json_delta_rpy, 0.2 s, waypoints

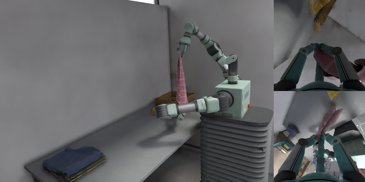R 438 -50 1364, 22 30 -93, -91 -28 -31, 0, tips 0 -5 147, 9 3 149, 2 5 144. L 455 -40 894, 42 -90 -15, 82 30 49, 0, tips 0 8 148, 6 -4 149, -8 -4 148. Base. Camera -325 1475 1492, 62 -75 -24, -78 -62 -8

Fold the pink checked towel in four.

{"right": {"position": {"x": -0.3, "y": 0.6, "z": -6.8}, "rotation": {"roll": 0.9, "pitch": 0.6, "yaw": 0.0}, "grip": 0.39, "thumb": {"thumb_x": 0.0, "thumb_y": 35.8, "thumb_z": -28.9}, "index": {"index_x": -43.3, "index_y": -22.6, "index_z": -46.2}, "middle": {"middle_x": 30.2, "middle_y": -23.8, "middle_z": -37.0}}, "left": {"position": {"x": -0.4, "y": 13.3, "z": 2.4}, "rotation": {"roll": 1.2, "pitch": 0.7, "yaw": -0.5}, "grip": 0.40, "thumb": {"thumb_x": 0.0, "thumb_y": -36.2, "thumb_z": -28.6}, "index": {"index_x": -41.7, "index_y": 24.5, "index_z": -46.6}, "middle": {"middle_x": 42.5, "middle_y": 24.1, "middle_z": -45.4}}, "base": {"forward": 0.0, "left": 0.1, "turn_left": 0.0}}
